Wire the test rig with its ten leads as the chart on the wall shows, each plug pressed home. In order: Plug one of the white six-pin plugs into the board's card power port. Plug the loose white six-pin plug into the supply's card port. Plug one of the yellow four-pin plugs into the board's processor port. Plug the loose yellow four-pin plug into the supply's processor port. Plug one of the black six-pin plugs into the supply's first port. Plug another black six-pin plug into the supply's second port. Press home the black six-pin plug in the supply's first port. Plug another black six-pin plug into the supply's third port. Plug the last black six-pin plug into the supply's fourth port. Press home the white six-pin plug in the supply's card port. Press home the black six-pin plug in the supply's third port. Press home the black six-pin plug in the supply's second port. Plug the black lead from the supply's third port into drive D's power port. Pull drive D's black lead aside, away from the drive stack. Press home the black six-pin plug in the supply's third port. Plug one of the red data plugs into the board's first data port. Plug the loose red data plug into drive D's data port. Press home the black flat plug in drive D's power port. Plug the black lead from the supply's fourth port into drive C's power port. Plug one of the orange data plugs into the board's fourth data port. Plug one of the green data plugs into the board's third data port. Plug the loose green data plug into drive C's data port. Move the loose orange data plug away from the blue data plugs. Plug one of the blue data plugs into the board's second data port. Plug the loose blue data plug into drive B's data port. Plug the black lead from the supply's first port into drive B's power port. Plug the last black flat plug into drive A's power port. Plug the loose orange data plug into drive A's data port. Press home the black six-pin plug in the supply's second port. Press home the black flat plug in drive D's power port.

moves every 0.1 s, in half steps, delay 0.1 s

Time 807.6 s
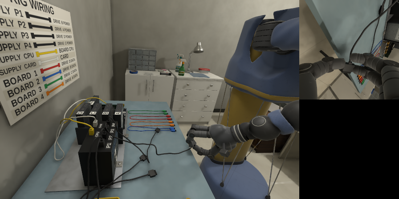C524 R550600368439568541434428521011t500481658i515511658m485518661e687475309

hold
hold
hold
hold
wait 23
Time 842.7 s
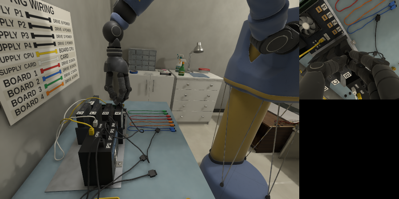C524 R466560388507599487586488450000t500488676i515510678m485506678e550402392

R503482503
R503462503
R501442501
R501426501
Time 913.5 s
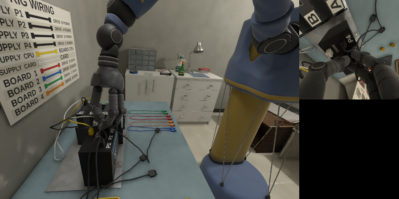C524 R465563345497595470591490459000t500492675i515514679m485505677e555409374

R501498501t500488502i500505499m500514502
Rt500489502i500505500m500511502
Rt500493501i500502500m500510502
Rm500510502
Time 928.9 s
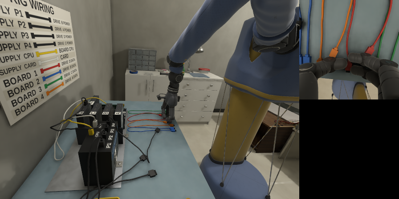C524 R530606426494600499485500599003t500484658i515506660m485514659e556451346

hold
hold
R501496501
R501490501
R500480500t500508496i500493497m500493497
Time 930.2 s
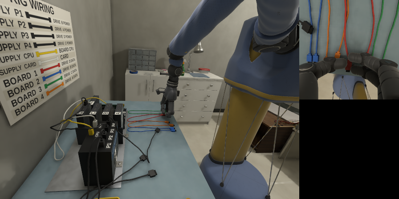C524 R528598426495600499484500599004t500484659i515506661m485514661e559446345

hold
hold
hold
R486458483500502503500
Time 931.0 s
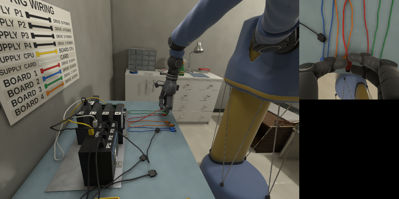C524 R523585420490599499487500599004t500484659i515506661m485514661e569437341

R457434450498504533500i500493496m500492496
R461450451498500538500t500509495i500492496m500491496
R464462454498500541500t500510494i500491495m500491495
R468472459498500541500
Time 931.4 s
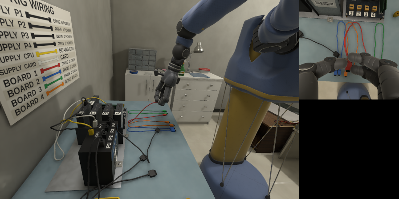C524 R513571408469595498490499599003t500485659i515506661m485514660e587431331

R472478460500500540500t500511494
R474482464500500540500m500491496
R474486467499498542500e584596437
R474488467499498542500
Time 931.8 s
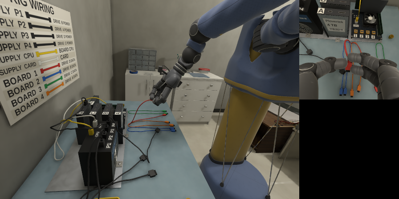C524 R506566399444582498491496600002t500485659i515505661m485514660e604440319

R475488466500498540500e604628440
R478488469500500537500e605634450
R479490473500500534500e605650459
R479492476501498533500e608676467
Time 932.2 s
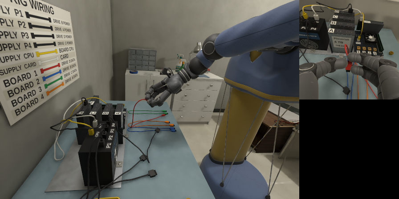C524 R499563392423564497491494599002t500485659i515505661m485514661e624462308

R479492476500498531500
R479492476500500531500
R479492476500500534500
R478490474501500535500
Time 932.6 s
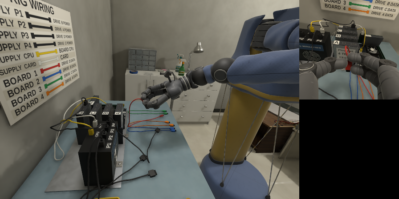C524 R494561386411546496491492599002t500485659i515505661m485514661e644495304

R478492471500500537500
R473492470500498540500
R466492468499498542500e536650554
R456492473499498542500e506628552
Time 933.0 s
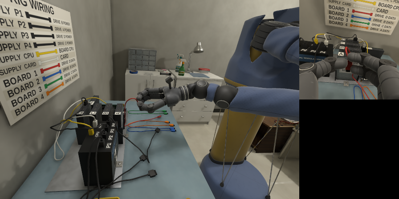C524 R488559379403523496493490599002t500485659i515505661m485514661e659530311

R449496482500498537500
R445502504500498525500
R445504518500498514500
R447506526t500510494
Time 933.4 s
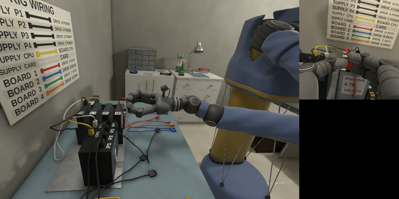C524 R477558375400500495495489599002t500485659i515505661m485514661e656551320

R457506525t500507496i500494497m500493497e446522513
R477500517t500505497i500496497m500494497e466508505
Ri500496498m500495498e487502501
Rt500504498i500496498
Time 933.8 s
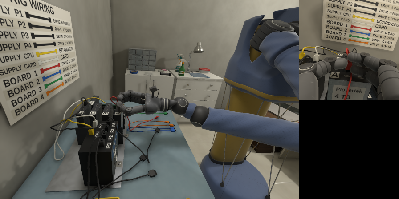C524 R468560379400497494494489599003t500485659i515506661m485514661e646556323

hold
hold
hold
hold
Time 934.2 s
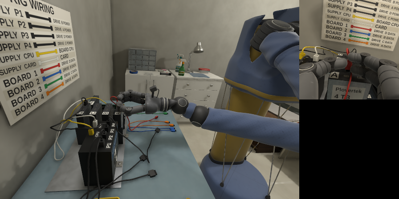C524 R468560379400497494494488599003t500484659i515506661m485514661e646556323

hold
hold
Rt500506497i500496497
Ri500495497
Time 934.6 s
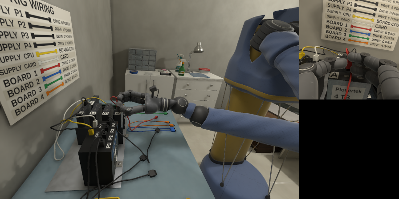C524 R468560379400497494494488599003t500484659i515506661m485514661e646556323

hold
hold
hold
Rm500495497
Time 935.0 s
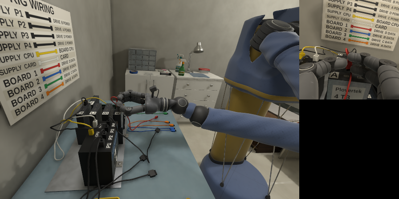C524 R468560379400497494494488599003t500484659i515506661m485514661e646556323

hold
hold
hold
hold
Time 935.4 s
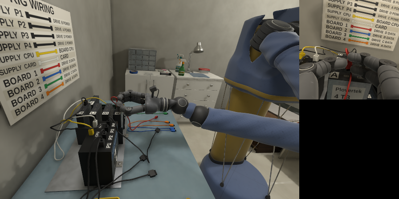C524 R468560379400497494494488599003t500484659i515506661m485514661e646556323

Rt500505497i500496497m500495498
Rm500496498
Rt500504498i500497498
hold
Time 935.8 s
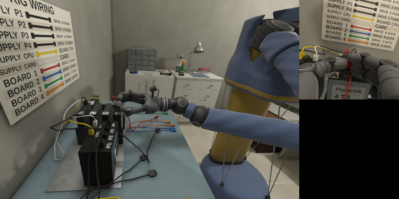C524 R468560379400497494494488599003t500484659i515506661m485514661e646556323

hold
hold
hold
hold
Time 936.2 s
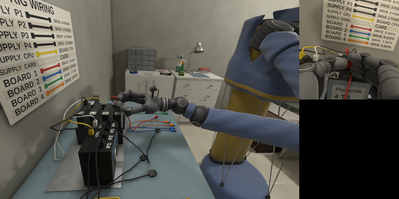C524 R468560379400497494494488599003t500484659i515506661m485514661e646556323

R504496501
hold
hold
hold
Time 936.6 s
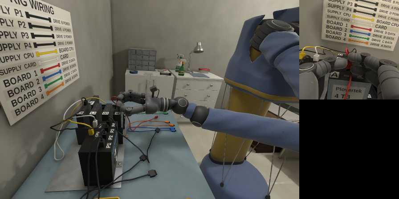C524 R468560379400497494494488599003t500484659i515506661m485514661e647556323

R501498501496508493500
R504500501493516484500
R507502499493516482500
R507506499493514484500
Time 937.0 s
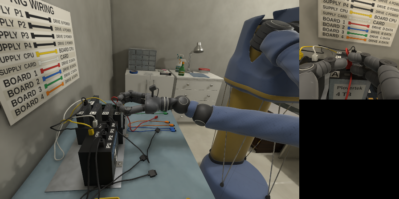C524 R469560379400504501501492600003t500484659i515506661m485514661e647549319

R503504500494508491500
hold
R500496503500502497500
hold
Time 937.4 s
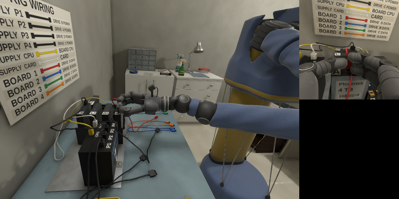C524 R469562379401510505505494600003t500484659i515506662m485514661e647539315

hold
hold
hold
hold
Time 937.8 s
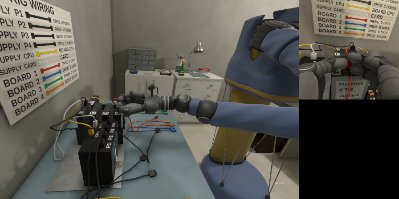C524 R469562379401511506505494600003t500484659i515506662m485514661e647538314

R503498503497498503500
R504500504t500505498i500495497
R503502503499498501500
R504502501
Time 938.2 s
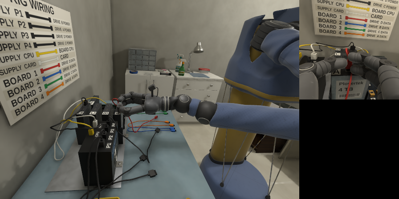C524 R469562379401510505505495600003t500484659i515506662m485514661e647539315

R503502503t500505497
Rm500495498
R500502503
Rt500506496i500494496m500494497
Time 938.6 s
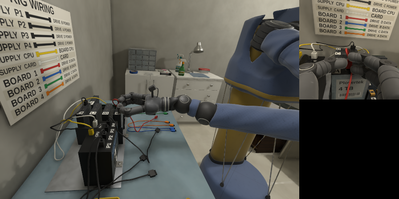C524 R469563379401509505504495600003t500485659i515506662m485514661e647540315

R501502501t500507496
Rt500508496i500493496m500493497
Ri500492495m500492496
Rt500509495
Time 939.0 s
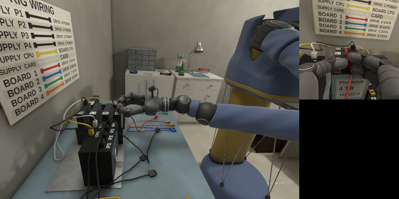C524 R469563379401509505504495600003t500485659i515506661m485514661e647541315

hold
hold
hold
hold
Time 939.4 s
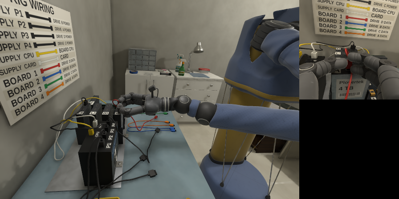C524 R469563379401509505504495600003t500485659i515506661m485514661e647541315

hold
hold
hold
hold
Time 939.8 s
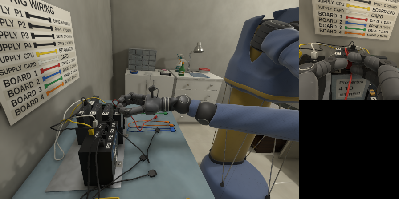C524 R469563379401509505504495600003t500485659i515506661m485514661e647541315

hold
hold
hold
hold
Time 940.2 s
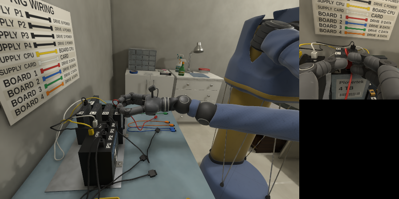C524 R469563379401509505504495600003t500485659i515506661m485514661e647541315

hold
hold
hold
hold
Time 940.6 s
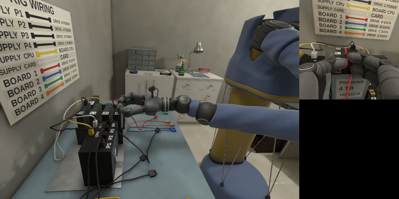C524 R469563379401509505504495600003t500485659i515506661m485514661e647541315

hold
hold
hold
hold
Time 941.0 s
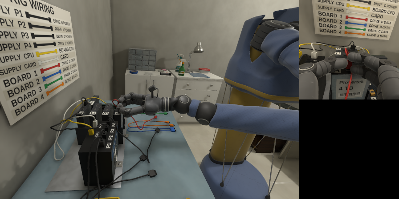C524 R469563379401509505504495600003t500485659i515506661m485514661e647541315

hold
hold
hold
hold
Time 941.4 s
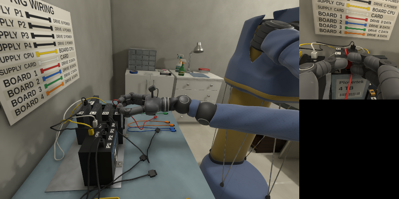C524 R469563379401509505504495600003t500485659i515506661m485514661e647541315

hold
hold
hold
hold
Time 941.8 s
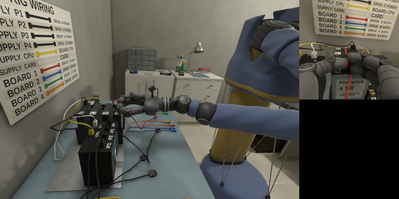C524 R469563379401509505504495600003t500485659i515506661m485514661e647541315

hold
hold
hold
hold
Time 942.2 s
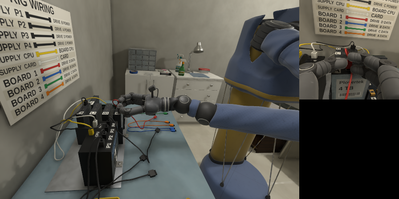C524 R469563379401509505504495600003t500485659i515506661m485514661e647541315

hold
hold
hold
hold
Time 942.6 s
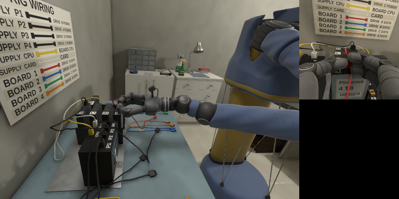C524 R469563379401509505504495600003t500485659i515506661m485514661e647541315

hold
hold
hold
hold
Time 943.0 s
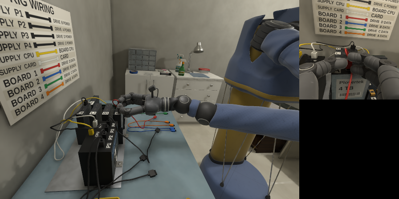C524 R469563379401509505504495600003t500485659i515506661m485514661e647541315

R503492503
R506484503t500507496i500494496m500493497
R516472504499500499500t500506497i500495497m500494497e503474489
R531466509499500493500t500504498i500496498m500496498e510454482
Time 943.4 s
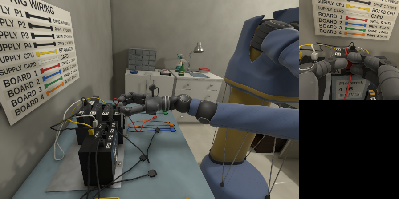C524 R470561379401510504504495600003t500485659i515506661m485514661e648540315

R545474518499498482500t500503498i500497498e507426473
R553488523499496470500
R556498526498496463500
R556504526498496460500t500504498i500496497
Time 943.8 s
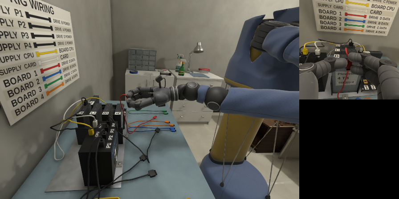C524 R480558383403525502501496600003t500484659i515507662m485514661e650525310

R556506526499496462500
R558506530500496460500t500505498i500495497m500495498e446372485
R560508536500496460500e438400494
R563512539500496460500t500505497e421408502
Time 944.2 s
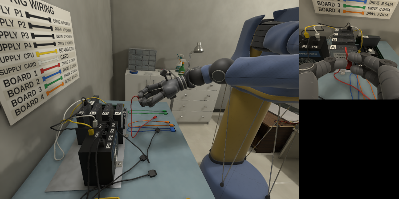C524 R492560389413550500498496600003t500484659i515506661m485514661e643499305

R563516545499496462500m500495497e397378511
R564518549499494462500e372348524
R567518555499494459500
R570526557501494458500
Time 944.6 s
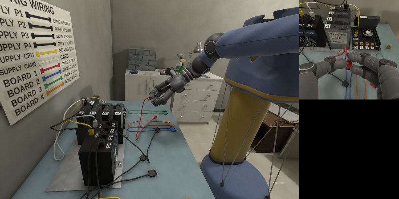C524 R506565398429570498494497600003t500485659i515506661m485513661e625476306

R571530556501494458500
R567538555502496459500
R560544553502496462500
R555550550500496463500
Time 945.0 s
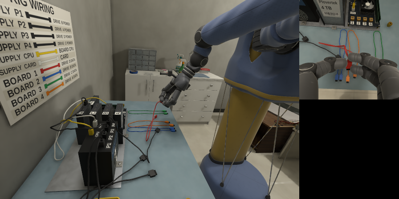C524 R521573409451587497490498600003t500485659i515506661m485513661e600453317

R550556549502496465500
R547558549502496465500
R546558547503496466500
R546556547503496466500e426526542
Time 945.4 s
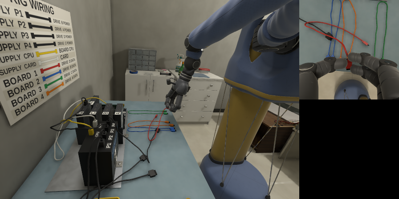C524 R532586419474597497487500599003t500485659i515506661m485513661e580451328

R545554540503496472500e439528535
R545550532503498477500
R545544523502498484500
R542538515
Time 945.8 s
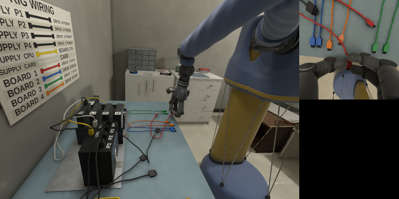C524 R542598426493600499485500599003t500485659i515506661m485513661e567457335

R537532509t500505498m500496498
R527524505
R517514503t500504498i500496498
R508504503t500503498i500497498m500497498
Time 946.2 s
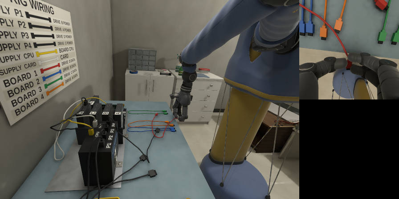C524 R549605428494600499484500599003t500485659i515506661m485514661e563462337

hold
hold
hold
hold
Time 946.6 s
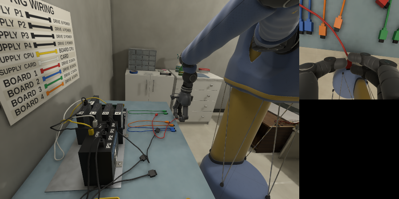C524 R549605428494600499484500599003t500484659i515506661m485513661e563463337

hold
hold
R510494487500494500500
R516492473500488500500
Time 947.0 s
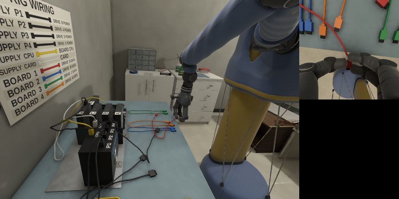C524 R549605427495600499484500599003t500484659i515506661m485513661e563463337

R516494470500488500500
R512502478500490500500
R506508486
R502512490
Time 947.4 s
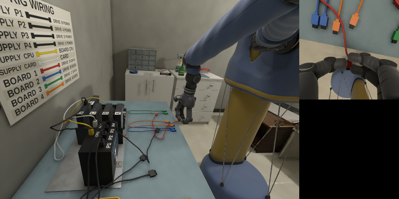C524 R552605421495600499476500597003t500484659i515506661m485513661e569462332

hold
hold
hold
hold
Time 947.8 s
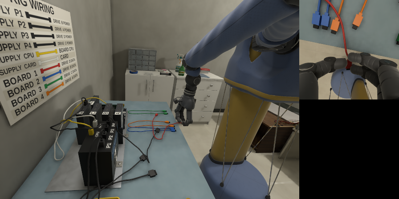C524 R552607420495600499476500597003t500484659i515506661m485513661e571463331

R501498501t500500499i500502499m500500499
Rt500494500i500511499m500506499
Rt500491499i500517499m500510499
Rt500492500i500515500
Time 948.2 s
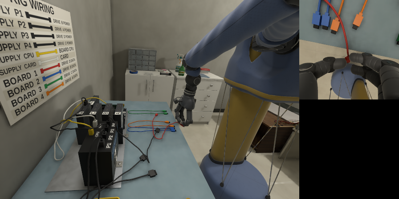C524 R552607420495600499476500597010t500481659i515512660m485516660e571463331

Rm500506500
Rt500498500
hold
hold
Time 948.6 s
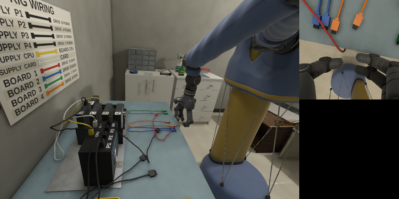C524 R552607420495600499476500597027t500475659i515524660m485524660e571463331

hold
hold
hold
hold
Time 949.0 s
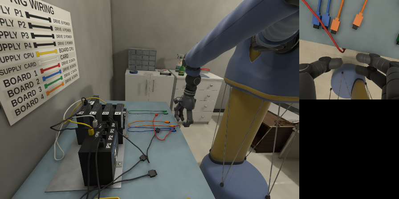C524 R552607420495600499476500597027t500475659i515524660m485524660e571463331

hold
hold
R503470503
R499444504500496500500
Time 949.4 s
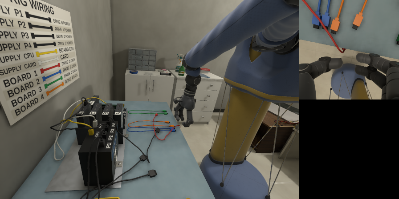C524 R552606420495600499476500597027t500475659i515524660m485524660e571463331

R483446508500484500500
R462464512500472500500
R449482514500466500500
R447494515500464500500
